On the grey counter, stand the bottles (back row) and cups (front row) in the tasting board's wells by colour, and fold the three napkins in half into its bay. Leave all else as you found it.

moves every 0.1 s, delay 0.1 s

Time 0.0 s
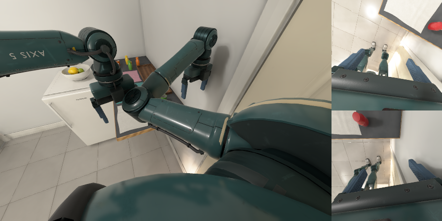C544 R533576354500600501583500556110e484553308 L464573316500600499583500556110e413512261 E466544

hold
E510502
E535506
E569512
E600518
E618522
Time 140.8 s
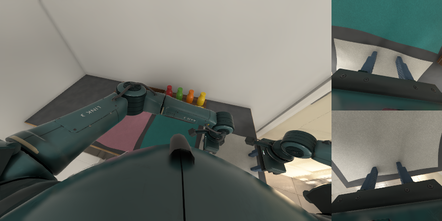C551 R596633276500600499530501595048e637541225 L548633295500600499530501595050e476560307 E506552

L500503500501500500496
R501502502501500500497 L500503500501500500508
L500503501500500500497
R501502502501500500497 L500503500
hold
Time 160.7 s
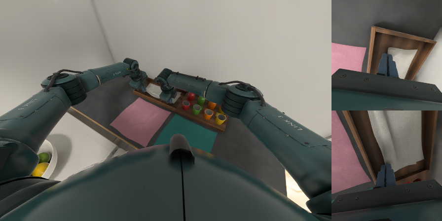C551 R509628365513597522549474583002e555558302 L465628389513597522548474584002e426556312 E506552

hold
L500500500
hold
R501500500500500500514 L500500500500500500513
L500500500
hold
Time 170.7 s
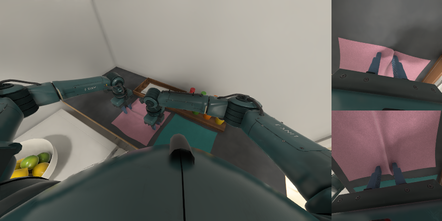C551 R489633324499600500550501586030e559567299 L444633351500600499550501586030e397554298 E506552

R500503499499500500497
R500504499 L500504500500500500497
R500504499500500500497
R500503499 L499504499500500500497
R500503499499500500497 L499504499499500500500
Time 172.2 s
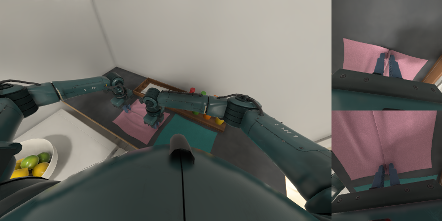C551 R488633324499600499550501587013e559567300 L444633351500600499550500587013e397554298 E506552

R501504500499501500497 L499504500500500500497
R500504500499501500496
L499504500500500500497
R501504501
hold
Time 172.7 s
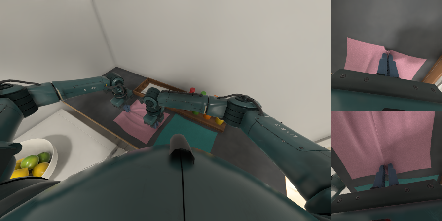C551 R488633324499600499550502586010e559567300 L444633351500600499550500587002e397554298 E506552

R502503500500500500497
hold
R501503500500500499497
hold
hold
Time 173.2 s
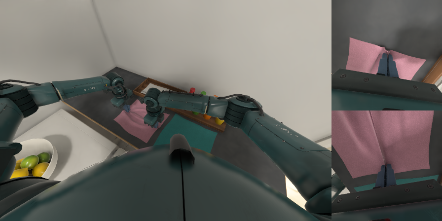C551 R488633323499600499550501586002e559567299 L444633351500600499550501587002e397554298 E506552

hold
R501500500 L499501500499500501497
R501496500499500500504 L499497500
R501489501 L500490500500500500500
R500483500 L500484500501500500504
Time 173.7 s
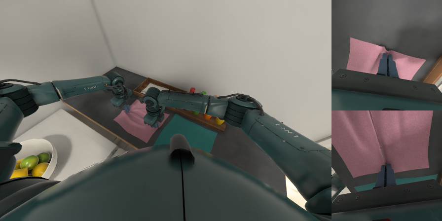C552 R489632323499600499550502587002e559567299 L444632350499600498550502587002e398554298 E506552

R500479500 L500479500
R500476500 L500476500
R500475500 L500474500
R500474500500500499500 L500474499
R500474500 L500474499
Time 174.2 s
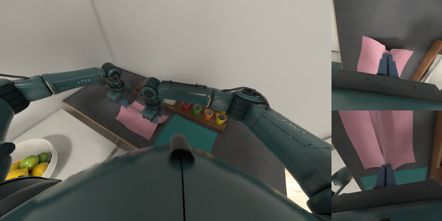C551 R489620323499600499550502586002e560562301 L445620350499600499550501587002e395550297 E506552

R500474500 L500475500
R500475500501500500500 L500475500
R501475501 L500475500
R501475502 L501475502501500499500
R502475504501500499500e501483504 L502475504502500499500
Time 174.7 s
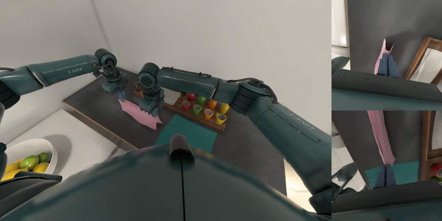C551 R489607324500600500550500586002e561556303 L445607350499600499550501587002e394545297 E506552

R504477508503500498500 L504477508503500498500
R507479513505500497500 L507479512504500497500
R510483518506500496500 L510483517505500497500
R511486521507500496500 L511487520507500496500
R512490522507500496500 L512490522508500496500
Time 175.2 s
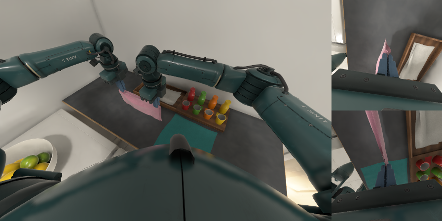C551 R492595330505600507550491586002e561548305 L448596356504600506550492586002e394541298 E506552

R513492523508500495500 L512492523509500495500
R513494524509500495500 L512493523509500495500
R513494524508500495500 L512494523508500495500
R513494524508500495500 L513494523508500496500
R513495524508500496500 L512495524508500496500
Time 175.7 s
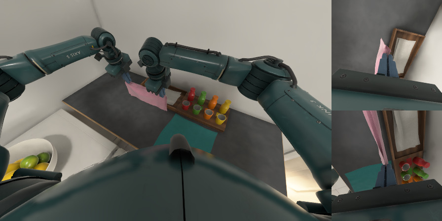C551 R499591342513597521549475584002e562543305 L454592368512597521548476584002e398541301 E506552

R513496525508500496500 L513496524508500495500
R513497525508500496500 L512497524508500495500e508499506
R513499524507500496500 L512499523508500496500
R513500524507500496500 L513500523507500496500
R513501524507500496500 L514501524507500496500
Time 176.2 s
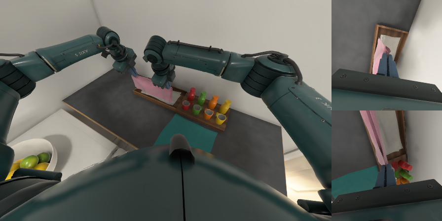C551 R506590355520592534546461580002e563540305 L461590381520592534546460580002e402542304 E506552

R513502524506500496500 L513502524507500497500
R513503524506500496500e499498500 L513503523506500497500
R513503523506500496500e499498500 L513503523506500497500
R512503523506500497500e499499500 L513503524506500496500
R512503523506500497500e498502500 L513503524506500496500
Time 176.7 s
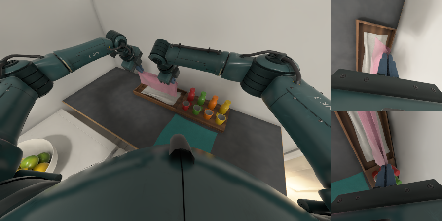C551 R513592368526586544543449575002e563539305 L468592393525586544543449575002e410544308 E506552

R513503523506500497500e499501500 L512503524506500497500
R513504523506500497500 L512503523506500497500
R513504524506500497500 L513504523506500497500
R512503523506500496500 L513502523506500497500
R511503520505500497500 L511502520506500497500
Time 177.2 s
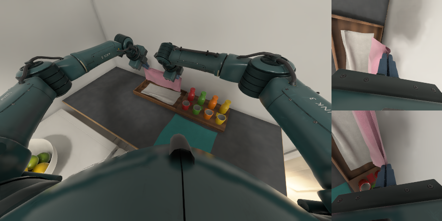C551 R519593380531579553540439569002e562540305 L475594406530580552540440569002e419547312 E506552

R509503516504500498500 L509502517505500497500
R507502512504500498500 L506502512503499498500
R505501508 L505501508502500499500
R503500505 L502500505502500499500
hold
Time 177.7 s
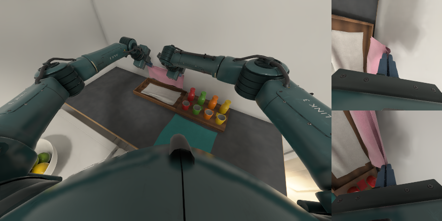C551 R523594387533575557537434565002e560542305 L479594413533575557538434565002e427549314 E506552

hold
R499500499 L500500500
hold
hold
hold
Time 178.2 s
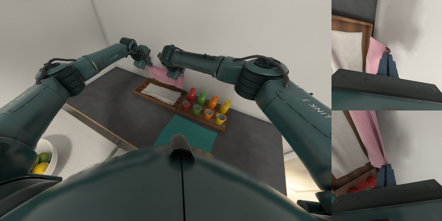C551 R523594387533575557537434565002e559542305 L479594413534574558537433565002e428549314 E506552

L501500500
hold
hold
hold
hold
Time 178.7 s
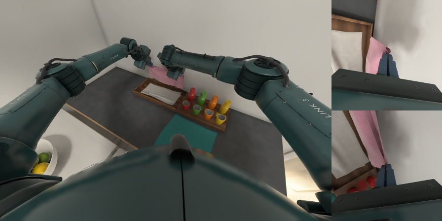C551 R523594387533575557537434565002e559542305 L479595413533575558537433565002e428549314 E506552

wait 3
R500503501 L500502501
R501505502501500500500 L500504502
R501508502 L501507502
R502510503 L502509503
R501513502 L502512503
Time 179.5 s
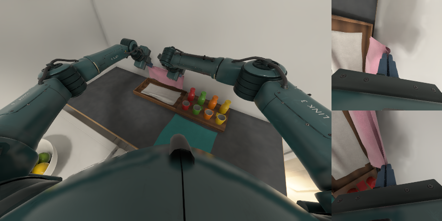C551 R523596388533574558538433564002e559543305 L479596414534575558537433565002e429550314 E506552

R501516501 L501515502
R499516498 L498516498
R497515495 L497515495500500501500
R495512491499500501500 L494512491499500501500
R493510489497500501500 L493511488497500501500
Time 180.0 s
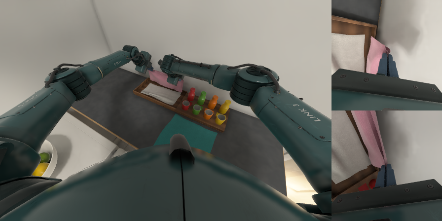C552 R523604388533574558538433564002e558547305 L479603413533575558538433565002e430553314 E506552

R493509488496500502500 L492510487496500502500
R492511487496500502500e500501500 L493511487496500503500
R494512488496500503500 L493512488496500503500
R493513488495500503500 L493513488495500503500
R494513488494500503500 L493513489494500503500
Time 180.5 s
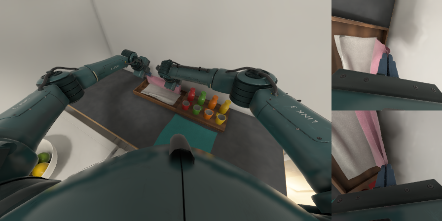C551 R519609381530579553540439568002e559549304 L475609407530579553540439568002e424555312 E506552

R493513488494500503500 L494513489494500503500
R493512489494500503500 L494513489494500503500
R493513489495500503500 L493513488495500503500
R493513489495500503500 L493513488495500503500
R494513489495500503500 L493513488494500503500
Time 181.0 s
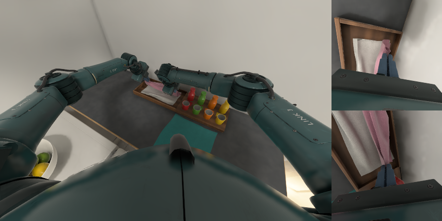C551 R516616375526586545543448574002e558552304 L472616401526586545543449574002e423556311 E506552

R494513488494500504500 L494513489494500503500
R494513488494500504500 L493513489494500504500
R493513488493500504500 L493513488494500504500
R493513488493500504500 L494512488493500504500
R494512490494500503500 L494511490494500503500
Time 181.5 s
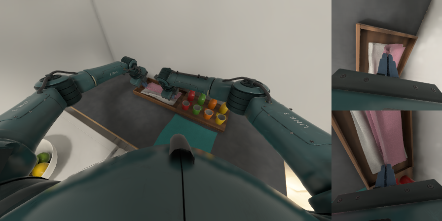C551 R512623369520591535546459579002e558556303 L468623395520591535546459579002e422557311 E506552

R495509492495500503500 L496509492495500503500
R496507494496500502500 L496508493496500503500
R497505495497500502500 L497505495497500502500
hold
L500501499499500500500
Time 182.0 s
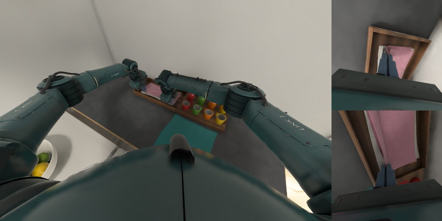C551 R510627365516595527548468582002e557558302 L466627391515595527548469582002e423557311 E506552

R500500500
hold
hold
R500500500500500500515 L500500500500500500515
hold
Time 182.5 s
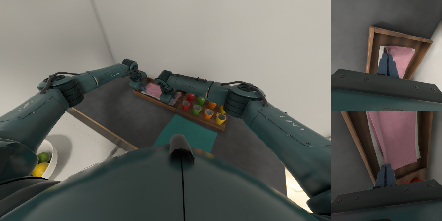C551 R510627365515595527548469582002e557559302 L466627390515595527548469582003e424557311 E506552

hold
hold
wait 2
R500498499499500500500 L500498500
R499495499 L499495499499500501500
R499492499498500501500 L499492499
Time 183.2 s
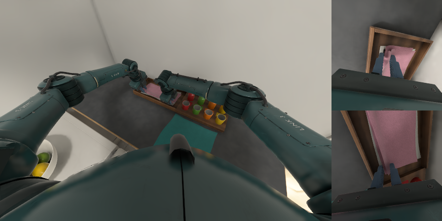C551 R510627365515595527548469582017e557559302 L466627390515595526548469582017e424557311 E506552

R499490498497499501500 L499490498498500501500
R499488496497499501500 L498488497497500502500
R497486496497500502500 L498486496497500502500
R497485495497500502500e503490503 L497485495497500502500
R497485495497500502500 L496485494497500501500
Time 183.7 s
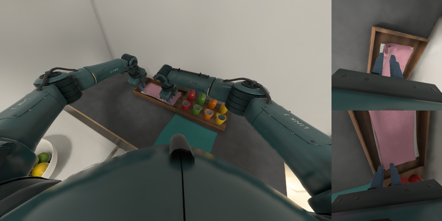C551 R509622363513597523548474584017e558556303 L465622389513597523549474583017e423554312 E506552

R497487494 L497487495497500501500
R497489495498500501500 L498490496498500501500
R498492497498500501500 L499492497499500501500
R499495498 L498495497499500501500
hold
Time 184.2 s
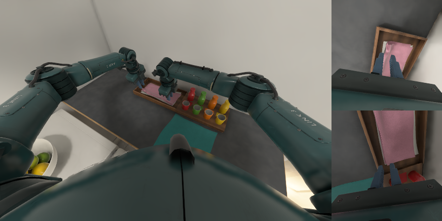C551 R508615361511598519548478585017e560553304 L464615387511598519549478584017e421551312 E506552

R500499499 L500499500
hold
hold
R499499496499500500517 L498499495499500500517
R497498490 L497498489
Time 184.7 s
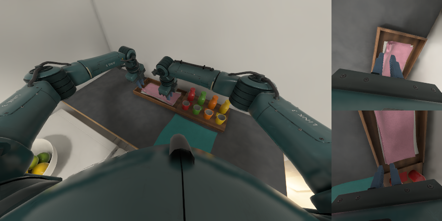C551 R508615360511598518549479585017e560552304 L463614386510598518549479585017e421550312 E506552

R495496484498500501500 L495497483498500501500
R494496479498500502500 L494496478498500501500
R493495473497500502500 L492495473497500501500
R492494468497500502500 L491494468496500502500
R494493466496500502500 L494494465496500502500
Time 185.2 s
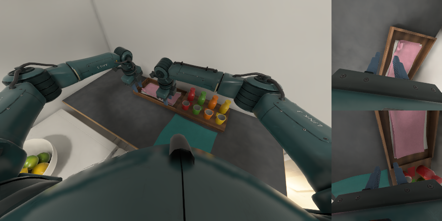C552 R505612349508599514549484586034e564553303 L460612375509599514549483585034e412549308 E506552

R497494465496500502500e515501498 L498495465496500502500
R504496465496500502500e518500498 L504497465496500502500
R510498467497501502500 L509498466497500502500
R516500469497501501500 L516500468497500501500
R520501471498500501500 L520501471497500501500
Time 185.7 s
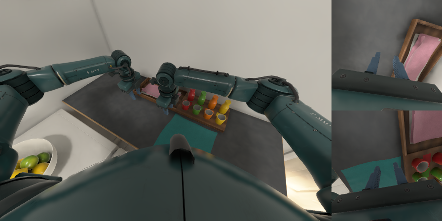C551 R506610331505600508550491586034e573554302 L461610357505599509550490586034e403548304 E506552

R523503474498499501500 L524503473497500501500
R525503475498500501500 L525503474498500501500
R526503475498500501500 L525503475498500501500
R526503475498500501500 L526503475498500501500
R525504476498500501500 L526503475498500501500
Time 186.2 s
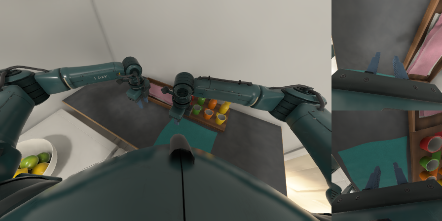C551 R519611317502600505550494586034e589556297 L474611343503600505550494586034e406549305 E506552

R525503476498500500500 L526503475498500501500
R526503475498500500500 L525503475498500501500
R526503475498500501500e527498482 L525503475498500501500
R526504476498500501500e528497480 L525503475498500501500
R526504476498500501500 L526504475498500501500
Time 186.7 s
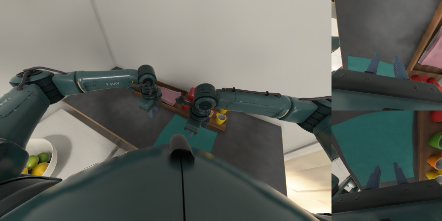C551 R532613304501600502550498587034e603557288 L487613330501600502550498587034e414551309 E506552

R526506476498500500500 L526506476
R525508477498500500500 L525508477499500500500
R522509481 L522509481499500500500
R518509485 L518509485
R514507489 L514507489
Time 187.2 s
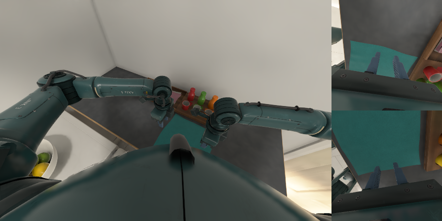C551 R544616293500600499550501587034e616557276 L500617318500600500550500587034e424555312 E506552

R510505492 L510505492499500500500
L505502496
R502501499
R500500500 L500500500
hold
hold
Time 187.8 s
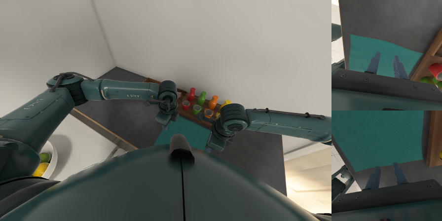C551 R548618290500600499550501587034e620557271 L503618315500600499550501587034e429557313 E506552

R500503499 L500503500
R500506499 L500506501
R499510498 L500510501
R499513498 L501513501
R499517497 L501517501
R499519496 L501519501
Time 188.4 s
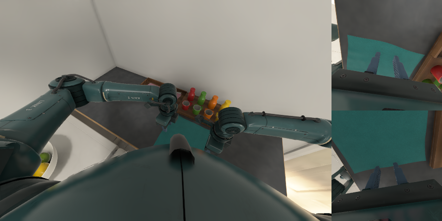C551 R548622289500600499550501587034e620559270 L503622316500600499550501587034e429559312 E506552

R500518497 L500518501
R500515498 L500515500
R500511500 L500511500
R500508500 L500507500
L500504500
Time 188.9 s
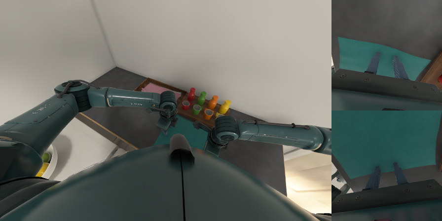C551 R547630288500600499550501587034e619563269 L503631316500600499550501587034e430563311 E506552

R500501500
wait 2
R500500500
R500502500 L500502500
R500503500 L500503500
R500503500 L500504500
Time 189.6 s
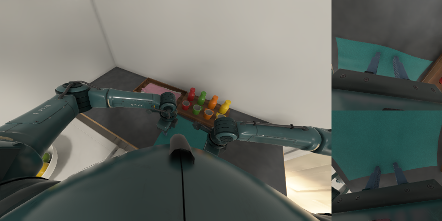C551 R547632288500600499550501587034e619564269 L503632316500600499550501587034e430563311 E506552

R500502500 L500504500
R500503500 L500504500
R500503500 L500504500500500501500
R500503500
R500504500
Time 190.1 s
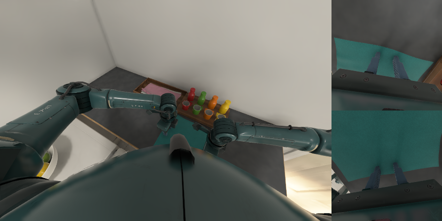C551 R548633288500600499550501587034e619564269 L504633316500600499550501587034e431564311 E506552

hold
hold
L500504500500500500500
R500503500499500501500
R500502500 L500503500
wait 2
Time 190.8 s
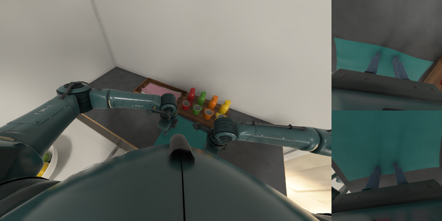C551 R547633288499600498550502587034e619564269 L504633316499600500550501587034e431564311 E506552

hold
R500503500
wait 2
R500503500500500500497 L500503500500500500497
L500503500500500500496
R500502500499500500497
L500503500500500500497
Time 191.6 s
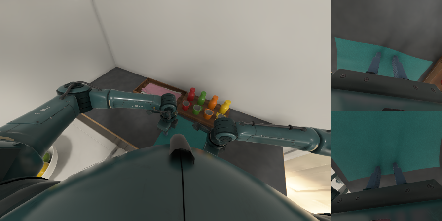C551 R547633288499600498550502587032e619564269 L504633316499600500550501587031e431564311 E506552

R501503501500500500497
L500504500500500500497
R500503500500500501497
L500503501500500500497
R501502500500500500497
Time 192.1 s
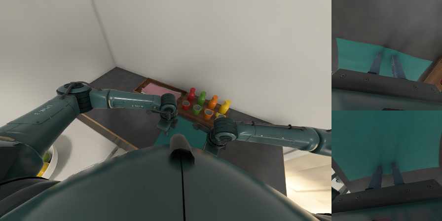C551 R547633288499600498550502587025e619564269 L504633316499600500550501587026e431564311 E506552

L500504501500500500497
R500503500499500500497
L500503500500500500497
R501503500500500500497
L500503501500500500497
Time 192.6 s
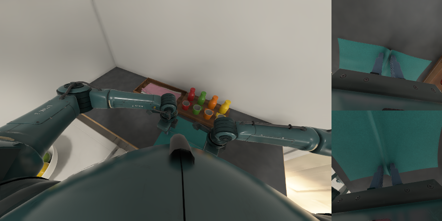C551 R547633288499600498550502587019e619564269 L504633316499600500550501587019e431564311 E506552

R500503499500500500497
L500504500500500500497
R501503500499500500497
L499503500500500500497
R501502500500500500497
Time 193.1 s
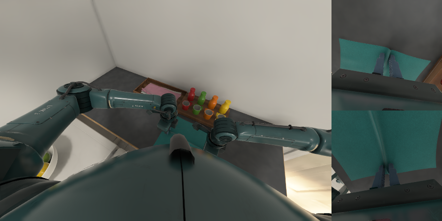C551 R547633288499600498550502587012e619564269 L504633316500600500550501586014e431564311 E506552

R501503500 L500504501500500500497
R500503500500500500497
L500503501500500500497
hold
L499503500
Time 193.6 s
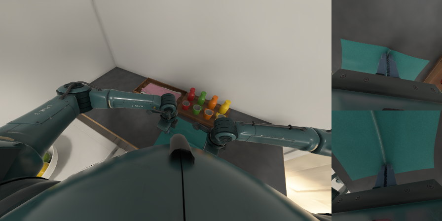C551 R547633288499600498550502587003e619564269 L504633316500600500550500586002e431564311 E506552

L499504500500500500497
hold
R501503500499500500497
L499503500500500500508
R500503499
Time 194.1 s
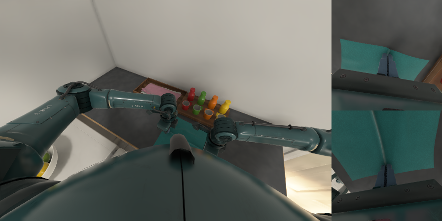C551 R547633288499600498550502587002e619564269 L504633316500600500550500586002e431564311 E506552

hold
hold
R500503499500500500508
hold
hold
R500499499500500501504 L499499500500499501504
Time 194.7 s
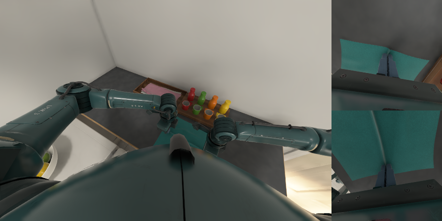C551 R547633288499600498550502587002e619564269 L504633316500600500550500586002e430564311 E506552

R500494499 L499495500
R500487500 L500488500
R500482500 L500482500
R500476500 L500476500
R500473499 L500472500
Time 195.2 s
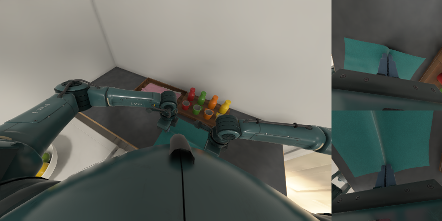C551 R547628288498600498550502587002e620562269 L504628316499600500550500587002e430562311 E506552

R500471499 L500471499
R500471499500500499500 L500471499
R500471500 L500471500
R500471500501500500500 L500471500
R500471500 L499471500
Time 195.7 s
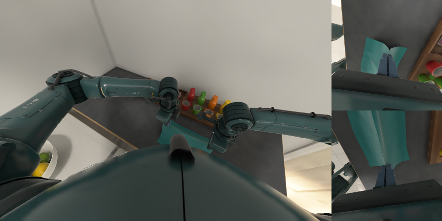C551 R547613288499600499550502587002e621556271 L504613316499600500550500587002e429555313 E506552

R499471501 L499471500
R496472503500500499500 L497472503
R493473505501500499500 L493473506
R488477509e487486519 L488477509501500499500
R484481513502500499500e484489522 L484481513502500499500
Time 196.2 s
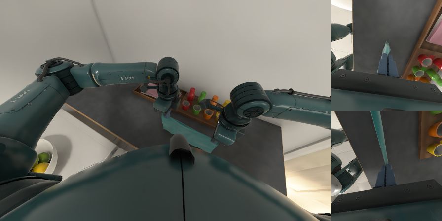C551 R546598289500600500550500587002e620550275 L502598317499600500550500587002e428547314 E506552

R481487517 L480488516502500499500
R479492518502500499500 L479492518502500499500
R478495519502500499500 L478495518502500499500
R477497519503500499500 L477496518502500499500
R478497519503500499500 L477498518503500499500
